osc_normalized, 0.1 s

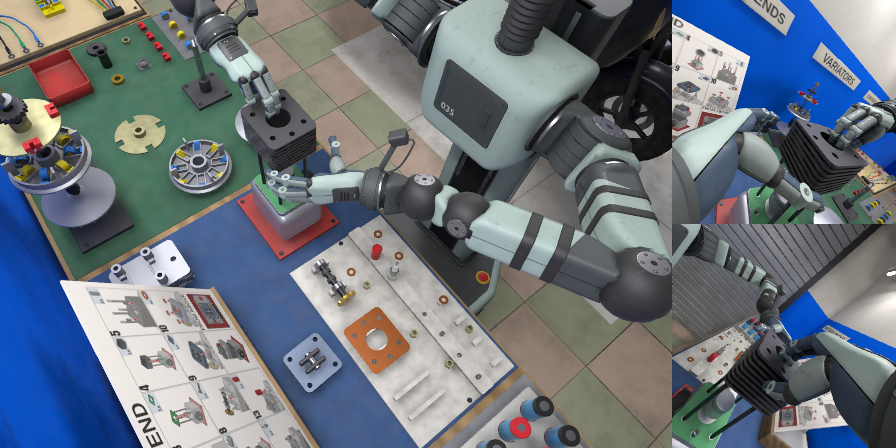R 464 -171 289, -1 44 -90, 7 89 44, 27, tips 13 19 104, 19 59 105, 5 59 106, -8 36 47. L 474 -69 270, -7 -98 -18, -100 7 0, 81, tips 13 21 98, 18 -99 98, 3 -100 99, -11 -100 96. Base. Camera 744 301 880, -34 -35 -88, -76 64 4

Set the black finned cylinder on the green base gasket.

[0.000, 0.000, 0.000, 0.000, 0.000, 0.000, 0.71, 0.000, 0.000, 0.000, 0.000, 0.000, 0.000, 0.000, 0.000, 0.000, 0.000, 0.000, 0.000, -0.009, -0.048, -0.002, 0.000, 0.000, 0.000, -1.00, 0.000, 0.000, 0.000, 0.000, 0.000, 0.000, 0.000, 0.000, 0.000, 0.000, 0.000, 0.000, 0.000, 0.000, 0.000]
